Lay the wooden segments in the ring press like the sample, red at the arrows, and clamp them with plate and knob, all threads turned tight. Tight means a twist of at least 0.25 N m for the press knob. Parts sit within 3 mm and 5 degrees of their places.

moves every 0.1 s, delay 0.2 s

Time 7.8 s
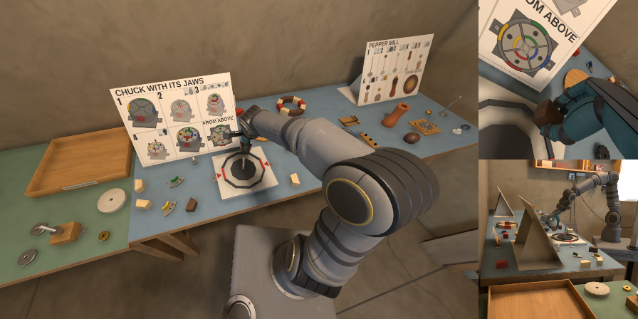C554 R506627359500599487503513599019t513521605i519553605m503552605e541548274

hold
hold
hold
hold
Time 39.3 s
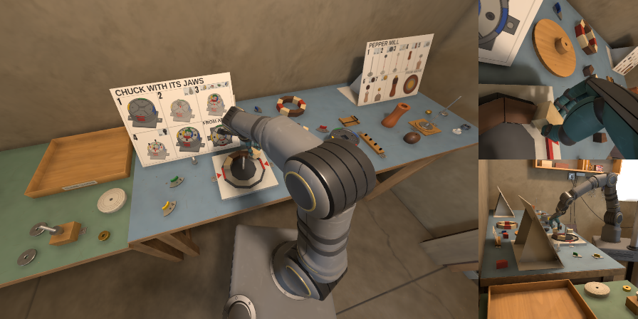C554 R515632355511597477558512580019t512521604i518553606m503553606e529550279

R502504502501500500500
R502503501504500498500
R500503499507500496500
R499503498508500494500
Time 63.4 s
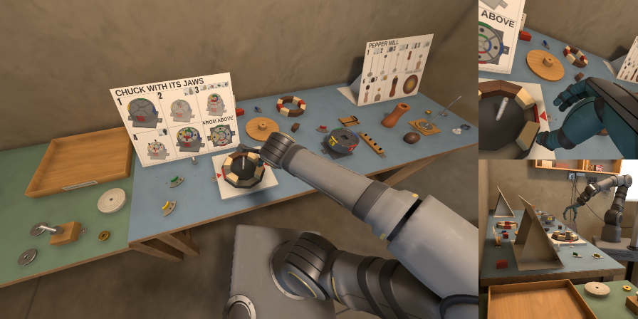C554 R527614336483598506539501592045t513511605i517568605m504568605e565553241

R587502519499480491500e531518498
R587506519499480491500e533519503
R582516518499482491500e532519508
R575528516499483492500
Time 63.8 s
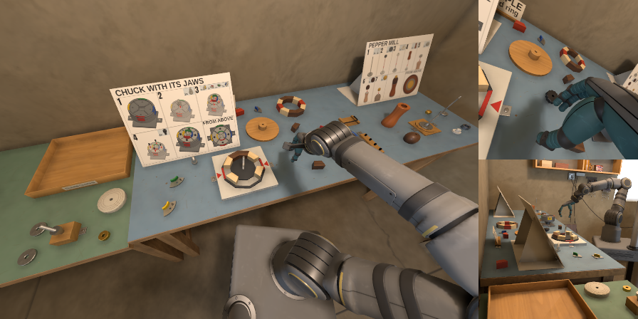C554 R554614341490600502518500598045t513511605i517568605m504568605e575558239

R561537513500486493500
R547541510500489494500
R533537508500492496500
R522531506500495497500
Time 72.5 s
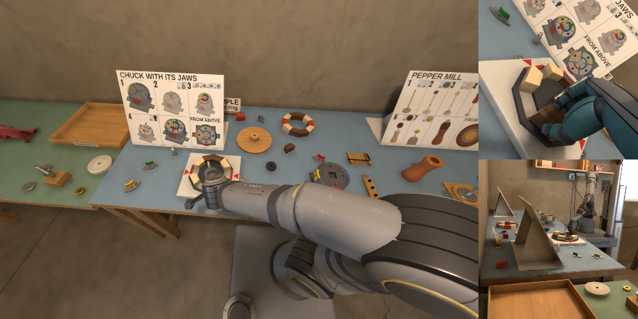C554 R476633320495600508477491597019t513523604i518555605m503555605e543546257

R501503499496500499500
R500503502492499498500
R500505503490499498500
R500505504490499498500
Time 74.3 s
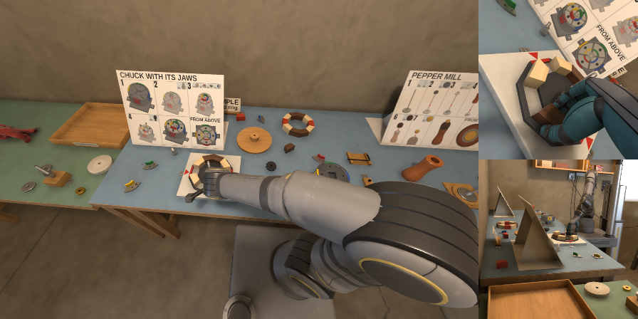C554 R476636320497600497476503597025t513520605i517558605m503558605e541546259

hold
hold
hold
R501498501
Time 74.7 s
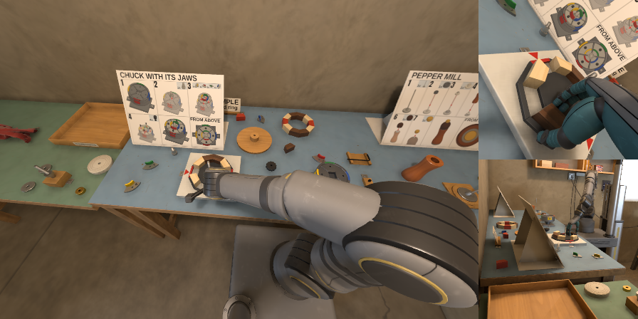C554 R476636320497600497476503597045t513511605i517568605m503568605e541546259

R503488502
R509477505
R525473515500498500500
R543476527500497499500e529502489
R559484538500495499500
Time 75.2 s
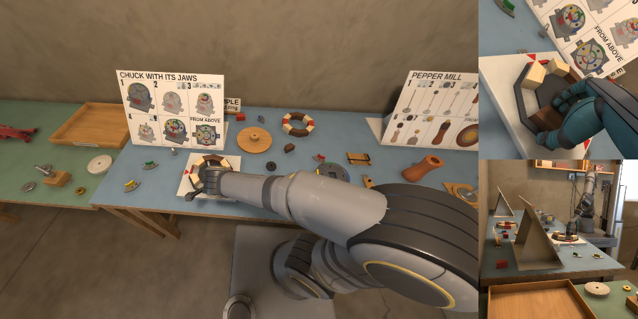C554 R477632321497600497475502597045t513510605i517568605m503568605e544546257

R568491544500493499500
R573496546501492499500
R575498547502491499500
R576499548502491499500e525505512
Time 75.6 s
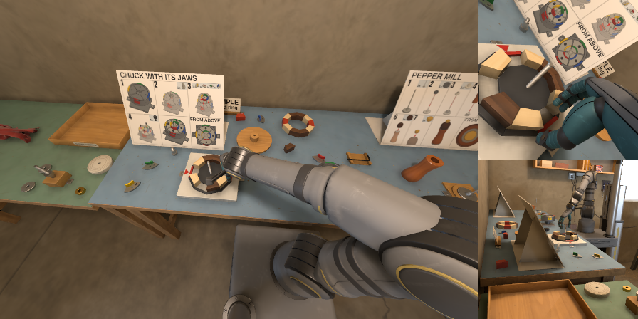C554 R495627332498600496470503595045t513510605i517568605m503568605e553547255

R577500549502491499500e527507519
R577500549502491499500e532510524
R578501548502491499500e537514528
R577503547502492499500e541519530
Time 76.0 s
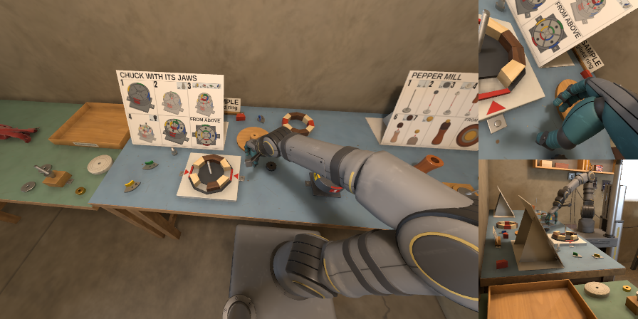C554 R517626347498600498461501592045t513510605i517568605m503568605e561549260

R574506545501493498500e542523531
R565511539501494498500
R555515533500495498500
R543517525
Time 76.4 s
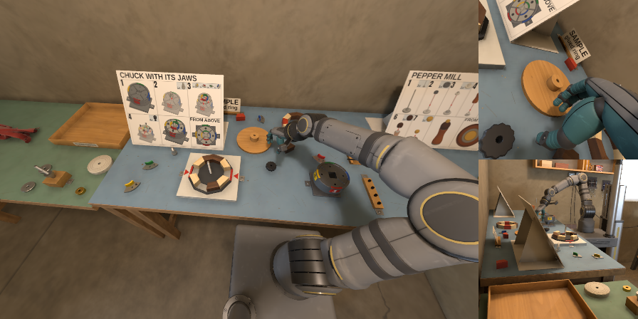C554 R540626361499600500453500588045t513510605i517568605m503568605e574555269

R531516518500498499500
R519511511
hold
hold
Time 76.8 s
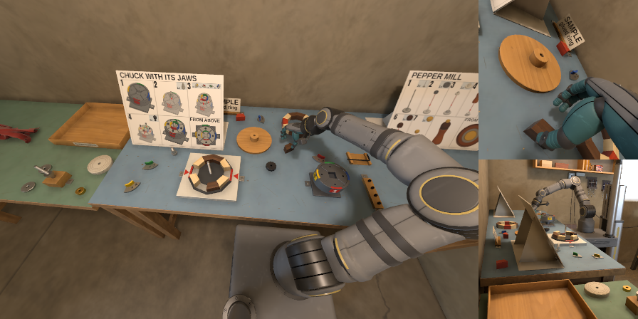C554 R554631369500600499449500586045t513510605i517568605m503568605e581562274

hold
hold
R501506500t500504500i500497500m500497500
R501512500t500506500i500495500m500495500
R501517500500501500500m500495500
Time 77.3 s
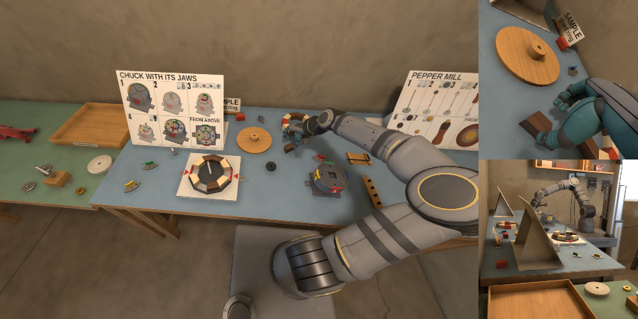C554 R555632370500600500449500586045t513510605i517568605m503568605e582562275

R500519500t500505500i500495500m500495500
R500517499t500504500i500495500m500495500
R500514500t500504500i500495500m500495500
R501509500t499504500i500495500m500495500
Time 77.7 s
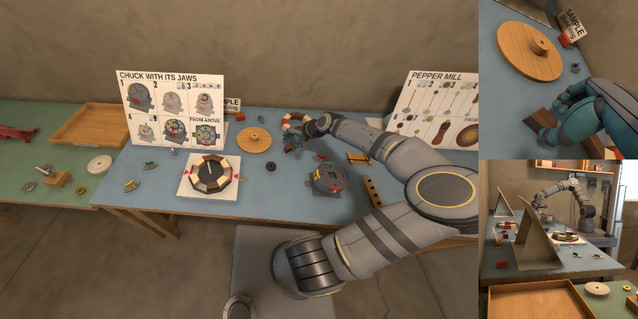C554 R555637370500600500450500586033t513517605i517562605m503562605e583563276

Rt499504500i500495500m500495500
R500502500t500505500i500495500m500495500
R499499500t500502500i500495500m500495500
R497490498t500505499i500497499m500498499
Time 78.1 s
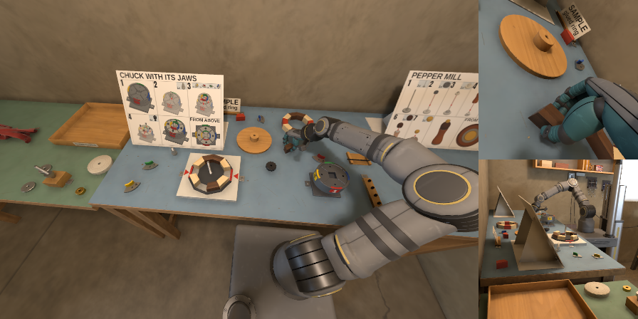C554 R555640370500600500450500587023t513520605i517556605m503556605e583564277

R493478496500501500500t501516495i500491497m500496498
R482463490501504501500t503526490i500486494m501493496
R470454483501508501500t503527489i499484494m501491496
R458449475502512501500t503527490i499483494m501490496
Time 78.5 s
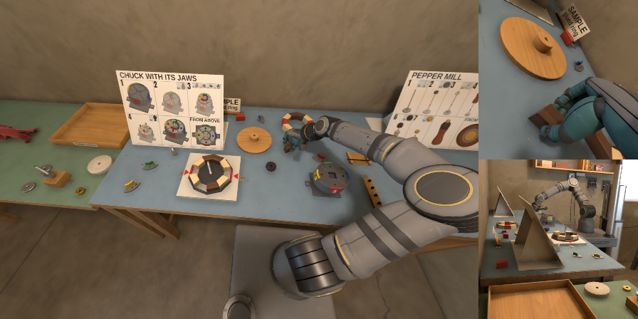C554 R554637369500600500450500587020t513522604i518555605m503555605e581561274

R449451470501515501500
R442459466501518501500m500490496e449473456
R438469463501519501500e458483459
R434479461501521501500e467490463
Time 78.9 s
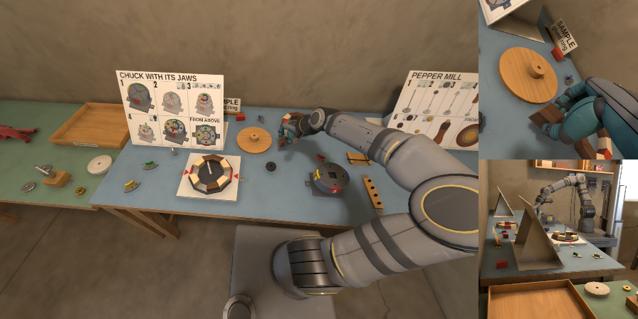C554 R541620362499600503462497592019t513523604i518555605m504555605e566550262

R431485459502522501500e472494469
R429492458502523500500e474496477
R428496458503523500500e476496487
R427499458503523500500
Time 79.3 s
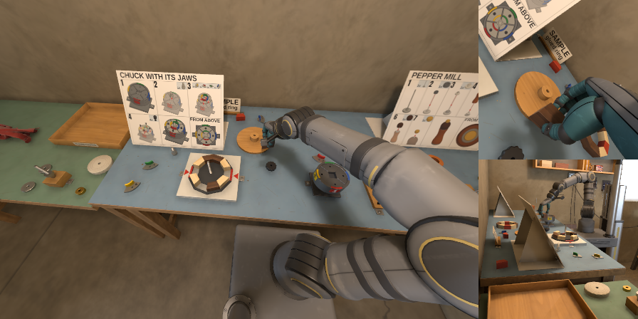C554 R521613350499600504483496599019t513523604i518555605m504555605e556548252

R427500458504523501500
R427503458504523501500
R428507458503522501500
R431515460503520500500
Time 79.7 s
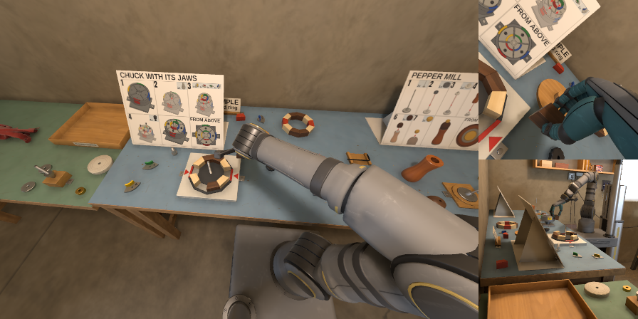C554 R498613337502600508508492599019t513523604i518555605m504555605e548546252

R437522463502518500500
R446527468502515500500
R456529474502512501500
R467527481501508501500
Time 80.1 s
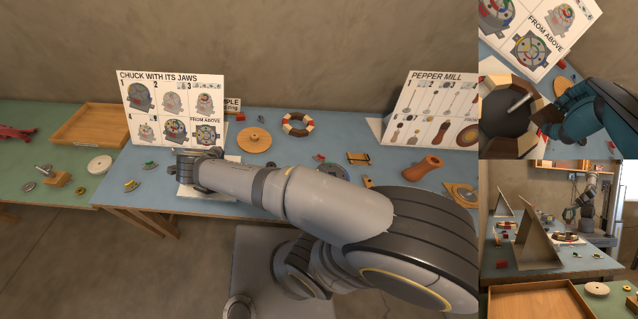C554 R477617325504599510529489595019t513523604i518555605m504555605e534546262

R476522486501506501500
R486514491500503500500
hold
hold
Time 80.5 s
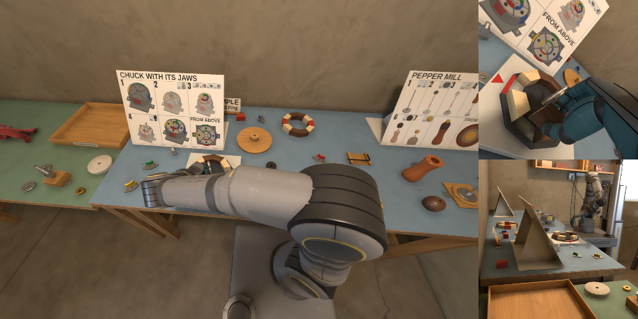C554 R466626319505599511538488592019t513523604i518555605m504555605e524549268

hold
hold
R502507503
R504515505499499501500
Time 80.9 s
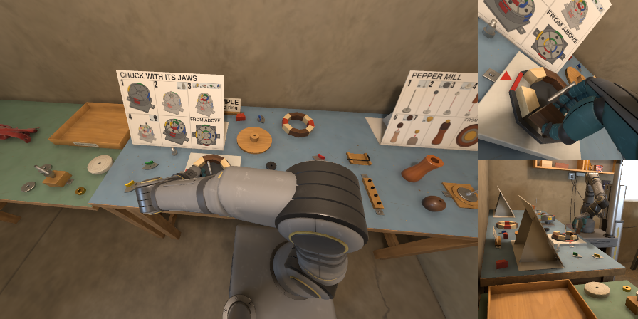C554 R465627318505599511539488591019t513523604i518555605m504555605e523549268

R506519509
R506519510
R505514509
R503511505
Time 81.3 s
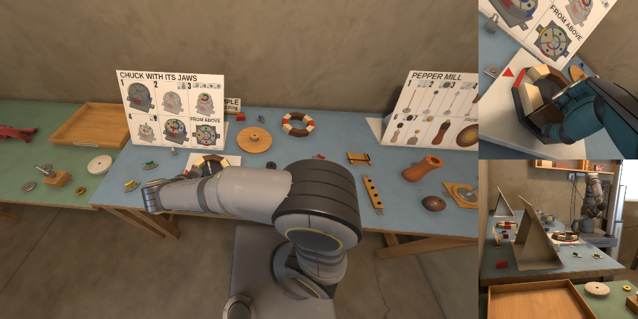C554 R466632320504599510538489592019t513523604i518555605m504555605e522550270

R502507501
R500504498
R500503499497500502500
R501503502493500503500
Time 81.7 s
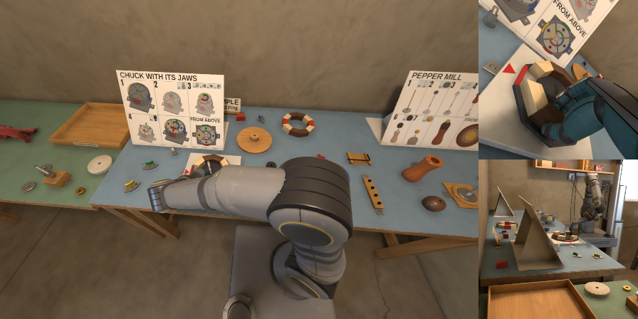C554 R467635321504599510538489592019t513523604i518555605m504555605e521550270

R502504503491500504500
R502504504491500504500t502525490i499482493
hold
R502502502496500502500
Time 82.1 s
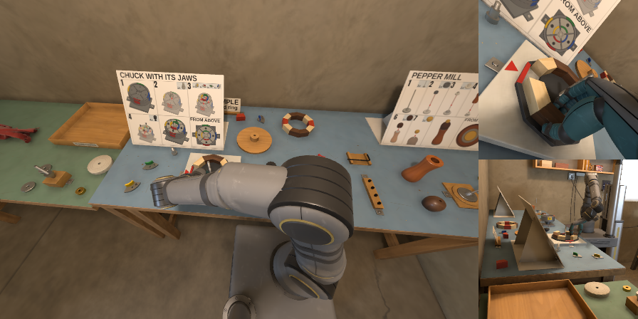C554 R467636321501600503538497592019t513523604i517555605m504555605e522550271

hold
hold
hold
hold
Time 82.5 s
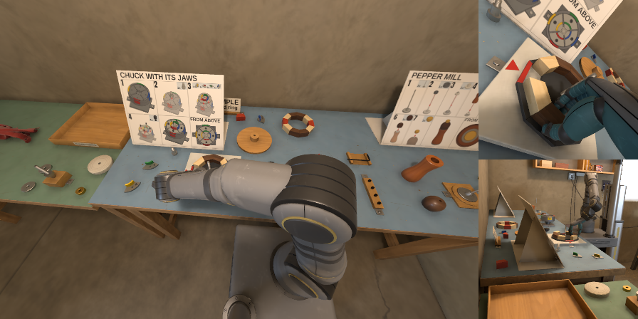C554 R467636321499600500538501592019t512523604i517554605m504555605e523550271

R501500501
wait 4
R501500501
hold
hold
Rt502519494i500487496m500493498
Rt500506499i500496499m500498499
Rt500499500i500501500m500501500
Rt500499500i500501500m500502500
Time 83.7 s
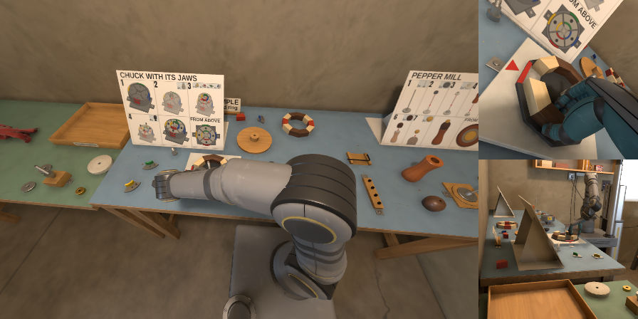C554 R467636321499600500538501592020t512522604i517555605m503555605e523550271

R501500500t500499500i500502500m500502500
Rt500498500i500502500m500502500
Rt500494500i500507500m500506500
Rt500489500i500511500m500511500
Rt500491500i501509500m500509500
Rt501495500
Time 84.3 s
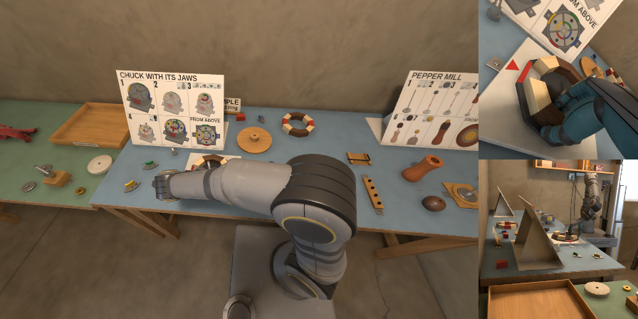C554 R467636321499600500538501592031t512517605i517561605m503560605e523550271

hold
hold
R501497501
R501486500
R502472500
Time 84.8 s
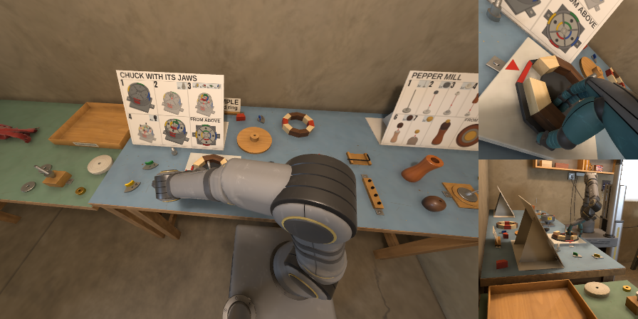C554 R467636321499600500538501592045t513510605i518568605m503568605e523550271

R505452501501499501500
R513441504501498502500
R535446509502496503500
R556461517503494504500
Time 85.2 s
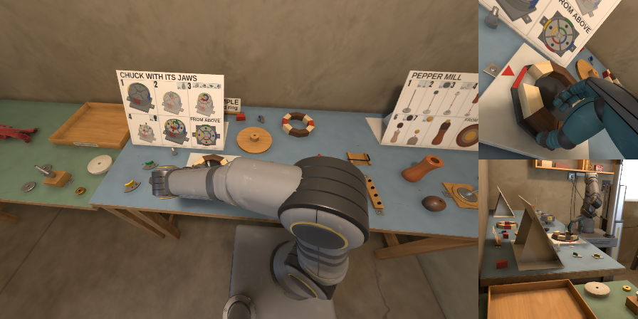C554 R467627321499600500538500592045t513510605i518568605m503568605e528548267

R569479530504492506500
R569490544505491507500
R555497561505490508500
R539499574505490509500
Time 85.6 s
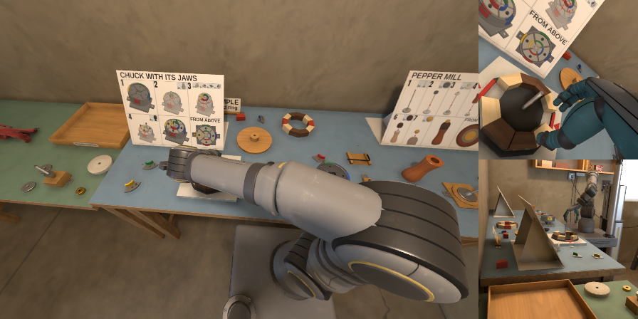C554 R483615328494600503532499595045t513510605i518568605m503568605e542546255

R525500583505490510500
R517500588506489510500
R513500591506489510500
R512500592506489510500
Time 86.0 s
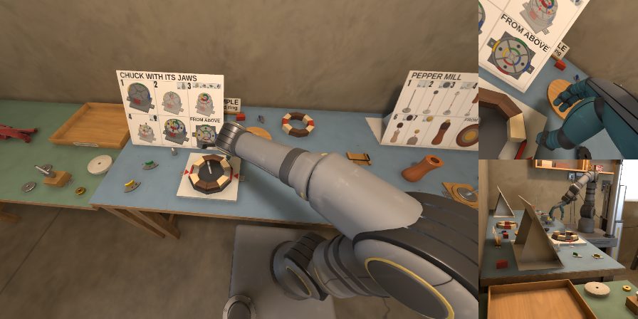C554 R495615353482598506520498598045t513510605i518568605m503568605e541546260

R512500593506489511500
R513500594506489511500
R512502594505490511500
R511506592504490511500
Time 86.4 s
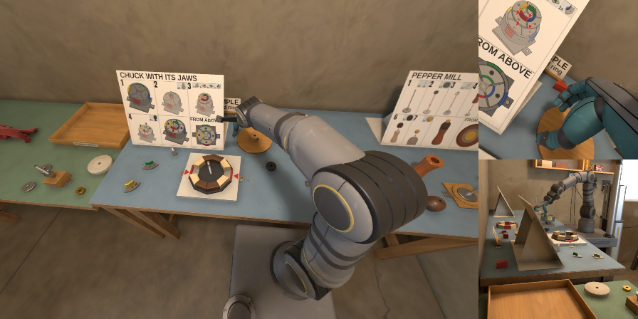C554 R497614377473596507510495599045t513510605i518568605m503568605e534549279

R510517586504491511500
R509528577503491511500
R508537563503493510500
R506541548502494508500
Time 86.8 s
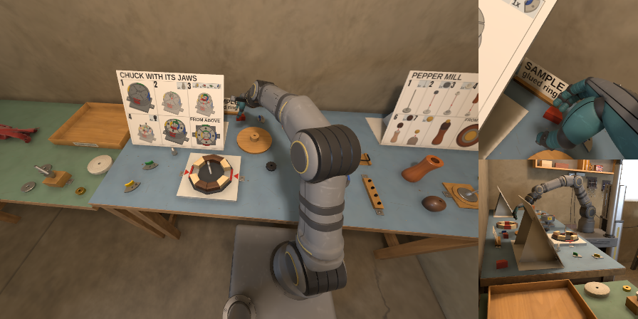C554 R501617405463592508500492600045t513510605i518568605m503568605e537563303

R504538534501496506500
R502531522501497504500
R500520513
hold
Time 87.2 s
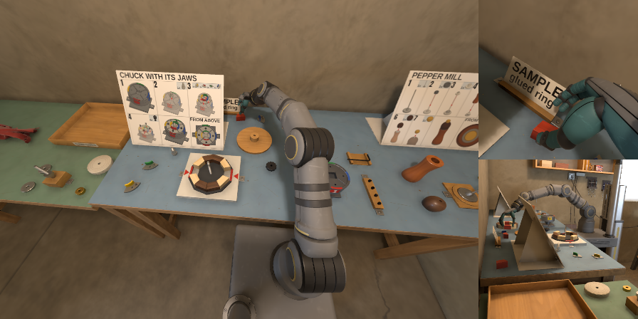C554 R503628420456589506494490599045t513510605i518568605m503568605e540579315

hold
hold
hold
hold
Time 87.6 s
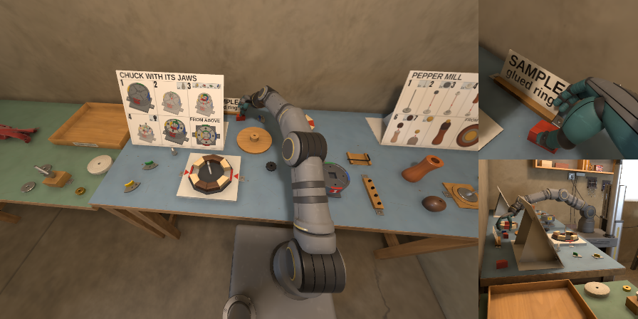C554 R502632422454589506493489599045t513510605i518568605m503568605e541582317

hold
hold
R500499499
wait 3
R502506499500501500500t500505500i500497500m500497500
R503512498500502500500t500507500i500495500m500495500
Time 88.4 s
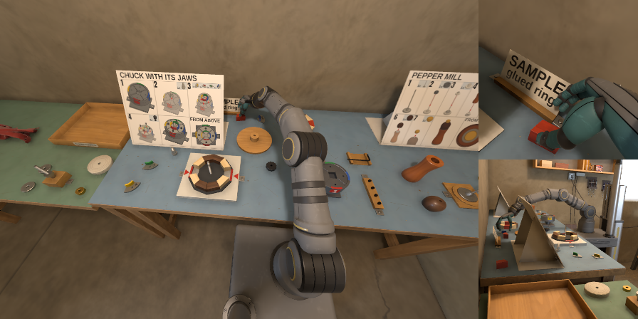C554 R502632422454589507493489599045t513510605i518568605m503568605e541582317

R503517498500503500500i500495500m500495500
R503518498t500505500i500495500m500495500
R502516499t500504500i500495500m500495500
R501514499t500504500i500495500m500495500
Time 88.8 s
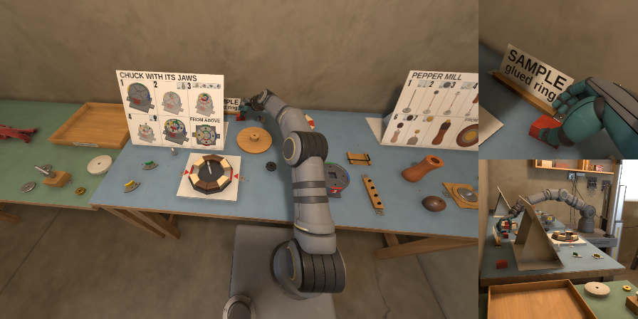C554 R503636421454589508496489599033t513517605i518562605m503562605e541582317

Rt500504500i500495500m500495500
Rt499505500i500495500m500495500
Rt499505500i500495500m500495500
R501499499t500501500i500499500m500499500
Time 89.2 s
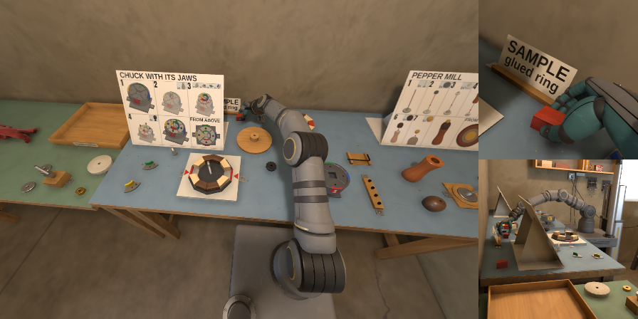C554 R503640421454589508496489599023t513521605i518557605m503557605e541583317

R500488497500495500500t501511497i500493498m500497499
R500476493500490501500t502521492i500487495m500494497
R499468482501485501500t503527489i499483494m500491496
R498468473501482501500
R497477475502485500500t502526490i499483494m501491497
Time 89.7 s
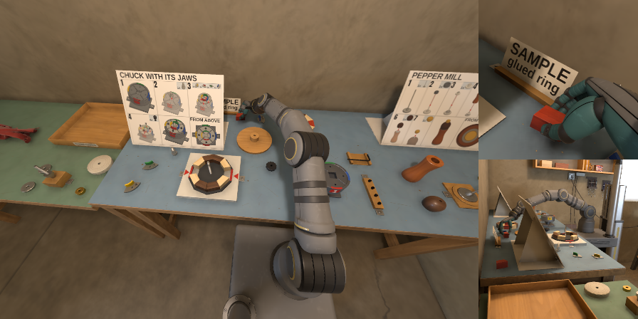C554 R503636420454588505490489599020t513523604i518555605m503556605e543581316

R498486484
Ri500482493
hold
hold
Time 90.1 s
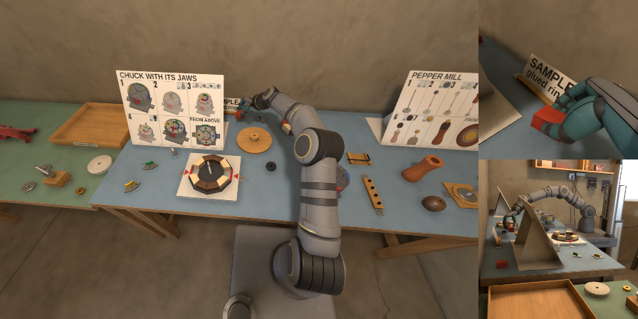C554 R502629413453588500476487596019t513523604i517555605m504555605e547576313

hold
hold
hold
R501500500
R502500500
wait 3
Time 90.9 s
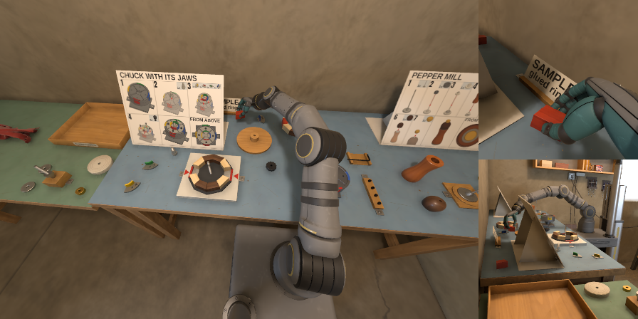C554 R502629413453588500475487596019t513523604i518555605m504555605e547576313

R503494489500497500500
R507489476500492501500
R512487456501485501500
R515489440501478501500
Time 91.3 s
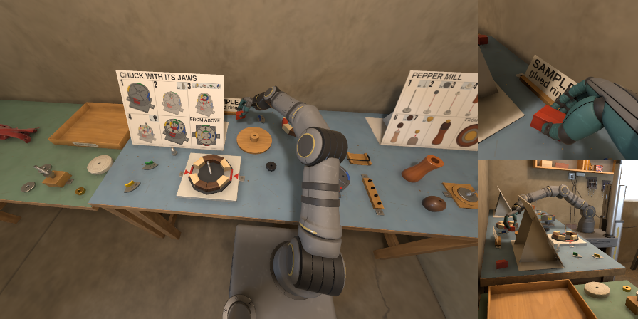C554 R503628409453588498472487595019t513523604i518555605m504555605e549574312

R518493427502471501500
R517495420502465502500
R512497418502462503500
R504498417502460503500
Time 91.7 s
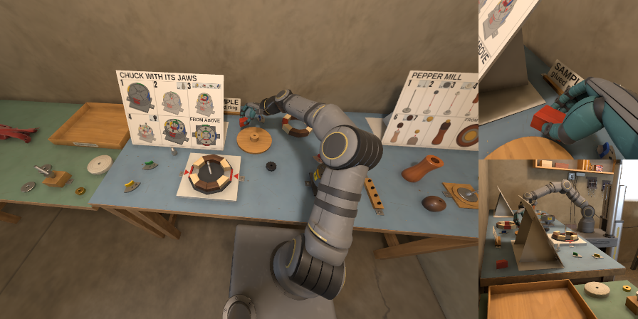C554 R508626390454588488449485585019t513523604i518555605m504555605e560566302

R492498419502459503500
R481499420501459503500t503526490i499483494m500490496
R472499422501461504500
R467500425500463504500
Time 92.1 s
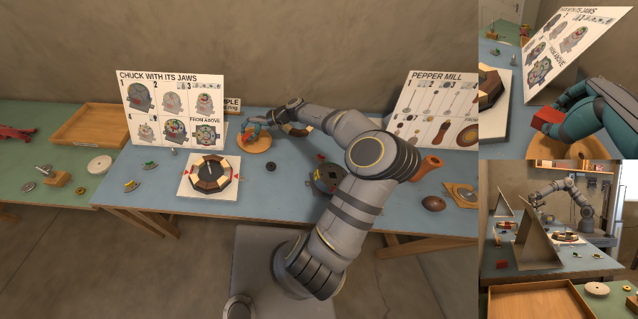C554 R507625365460588473420481557019t513523604i517555605m504555605e565562295

R468500432500469503500
R470501441499474502500
R476502454499481502500
R482503466499487501500
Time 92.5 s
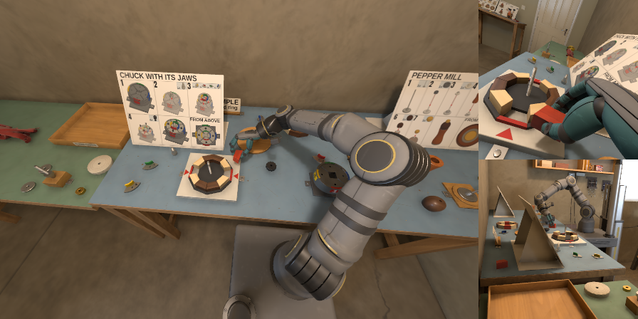C554 R497625343469587461406478525019t514523604i516555605m503555605e564559292

R489503479500492501500
hold
hold
hold
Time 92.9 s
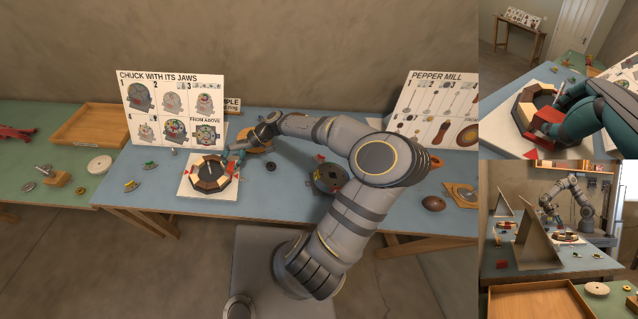C554 R492627334473587458404477515019t514523604i516555605m503555605e563558291

hold
hold
R499506500500498500500
R497512501501496500500
R493517501501495501500
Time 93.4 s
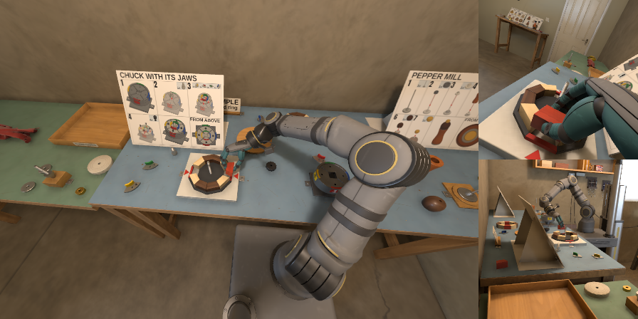C554 R492627334474587457404477514019t514523604i516555605m503555605e563559291

R491517501
R492515501
R496511501500500500500
R500507500
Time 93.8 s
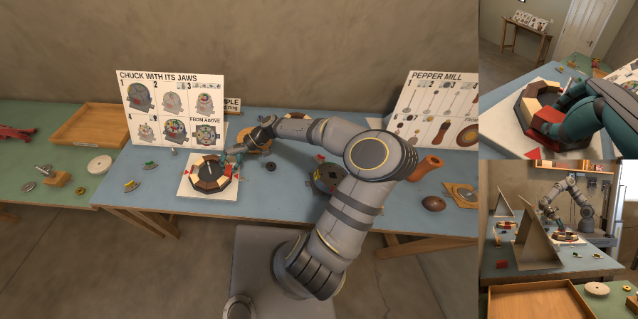C554 R490632334475587457403476509019t514523604i516555605m503555605e563562296

R503504500500500499500
R502503500500500495500t501526490
R500503500500500491500
R498504500500500490500
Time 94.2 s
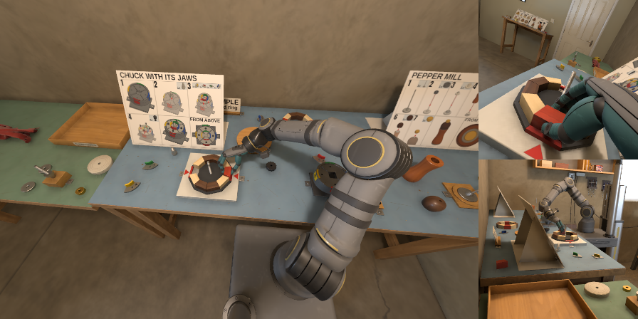C554 R490634334476587457403478509019t513524604i516555605m503555605e563563297

R497504500500500490500
hold
hold
hold
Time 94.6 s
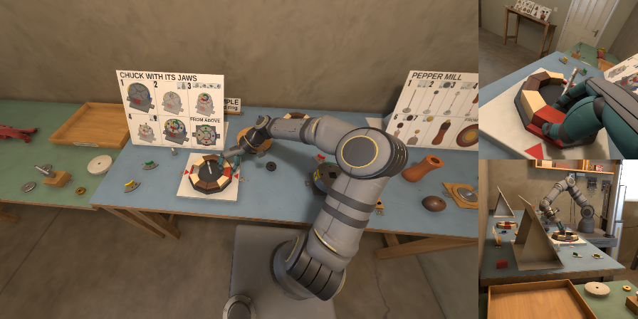C554 R489635334485589456401487510019t513524604i516555605m503555605e559561297

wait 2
Rt501513496i501491497m500495498
Rt500501500i500499500m500499500
Rt500499500i500501500m500501500
Rt500499500i499502500m500502500
Rt500498500i499502500m500502500
Rt500498500i500502500m500503500
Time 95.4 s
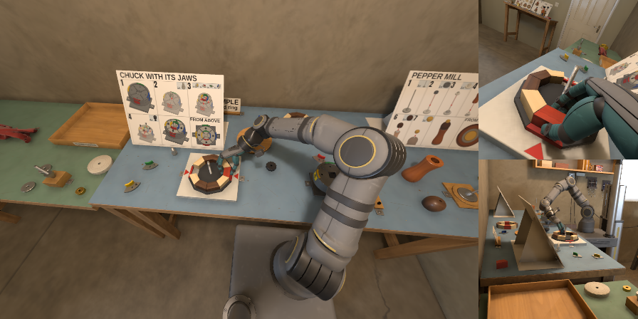C554 R489635334486589457401489509023t513521605i517557605m503557605e559561297

Rt500491500i500508500m500508500
Rt500490500i501510500m500510500
Ri501508500
hold
